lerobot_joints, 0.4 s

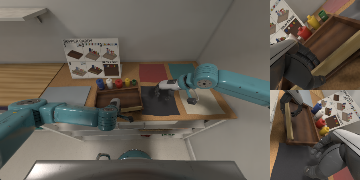R joints 72 59 -75 126 69 -55 12, 422 -149 943, 0 0 -100, 57 82 0, 32, tips 16 23 125, 21 70 125, 4 70 125. L joints 61 33 -95 129 10 -101 101, 387 102 846, 9 1 -100, -99 -14 -9, 29, tips 15 -25 124, 21 -69 126, 4 -69 125. Torso joints 307. Base. Head 0 52. Camera 143 0 1356, 62 0 -79, 0 -100 0
{"right_j1.pos": 72.3, "right_j2.pos": 58.8, "right_j3.pos": -75.5, "right_j4.pos": 125.6, "right_j5.pos": 68.5, "right_j6.pos": -55.1, "right_j7.pos": 11.7, "right_grip.pos": 33, "right_thumb_x.pos": 15.6, "right_thumb_y.pos": 23.3, "right_thumb_z.pos": 124.7, "right_index_x.pos": 21.4, "right_index_y.pos": 70.2, "right_index_z.pos": 125.4, "right_middle_x.pos": 4.3, "right_middle_y.pos": 70.4, "right_middle_z.pos": 125.5, "left_j1.pos": 60.6, "left_j2.pos": 32.8, "left_j3.pos": -94.7, "left_j4.pos": 129.4, "left_j5.pos": 9.6, "left_j6.pos": -101.0, "left_j7.pos": 101.4, "left_grip.pos": 30, "left_thumb_x.pos": 14.7, "left_thumb_y.pos": -24.7, "left_thumb_z.pos": 124.0, "left_index_x.pos": 21.5, "left_index_y.pos": -68.9, "left_index_z.pos": 125.5, "left_middle_x.pos": 3.8, "left_middle_y.pos": -68.9, "left_middle_z.pos": 125.1, "t1.pos": 307.5, "forward.pos": 0.0, "left.pos": 0.0, "turn_left.pos": 0.0, "pan.pos": 0.1, "tilt.pos": 52.0}

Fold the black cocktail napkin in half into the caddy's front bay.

{"right_j1.pos": 72.3, "right_j2.pos": 58.8, "right_j3.pos": -75.5, "right_j4.pos": 125.6, "right_j5.pos": 68.5, "right_j6.pos": -55.1, "right_j7.pos": 11.7, "right_grip.pos": 34, "right_thumb_x.pos": 15.4, "right_thumb_y.pos": 22.6, "right_thumb_z.pos": 124.8, "right_index_x.pos": 21.0, "right_index_y.pos": 70.7, "right_index_z.pos": 125.2, "right_middle_x.pos": 4.1, "right_middle_y.pos": 71.1, "right_middle_z.pos": 125.2, "left_j1.pos": 61.0, "left_j2.pos": 32.8, "left_j3.pos": -94.1, "left_j4.pos": 130.2, "left_j5.pos": 10.4, "left_j6.pos": -101.8, "left_j7.pos": 101.1, "left_grip.pos": 32, "left_thumb_x.pos": 14.8, "left_thumb_y.pos": -23.9, "left_thumb_z.pos": 124.0, "left_index_x.pos": 21.5, "left_index_y.pos": -70.0, "left_index_z.pos": 125.3, "left_middle_x.pos": 3.8, "left_middle_y.pos": -69.2, "left_middle_z.pos": 124.9, "t1.pos": 307.5, "forward.pos": 0.0, "left.pos": 0.0, "turn_left.pos": 0.0, "pan.pos": 0.0, "tilt.pos": 52.0}
